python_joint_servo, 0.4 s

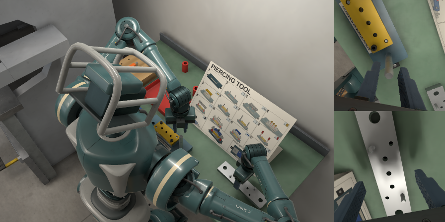R joints 98 81 -116 128 -101 76 -34, 323 -332 57, 0 -1 -100, -99 13 0, 76. L joints 115 6 -108 116 -73 67 -33, 294 -32 150, 1 0 -100, 69 -72 1, 28. Torso joints 419. Base. Camera -225 -448 1160, 44 41 -80, 66 -75 -2
right.servo_j([1.710, 1.417, -2.018, 2.239, -1.754, 1.322, -0.596])
right.gripper.move(0.076)
left.servo_j([2.013, 0.110, -1.878, 2.032, -1.278, 1.168, -0.584])
left.gripper.move(0.028)
torso.move(0.419)
base.move(0.000, 0.000, 0.000)

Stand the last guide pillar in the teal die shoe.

right.servo_j([1.712, 1.417, -2.017, 2.240, -1.753, 1.325, -0.597])
left.servo_j([2.044, 0.393, -1.939, 2.071, -1.267, 1.224, -0.834])
